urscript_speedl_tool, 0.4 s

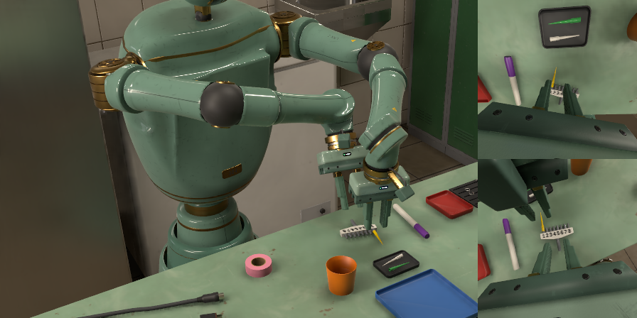R 188 791 1239, 10 85 -52, -98 -1 -20, 24. L 226 795 1168, -3 99 11, -98 -1 -17, 24. Camera 1695, -4 47 88, 100 8 0

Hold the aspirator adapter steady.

speedl(in_tool([-0.010, -0.001, 0.019, 0.00, -0.01, 0.03]), a=5) # right
rq_move(199) # right
speedl(in_tool([0.000, -0.007, 0.019, 0.01, 0.02, -0.02]), a=5) # left
rq_move(200) # left
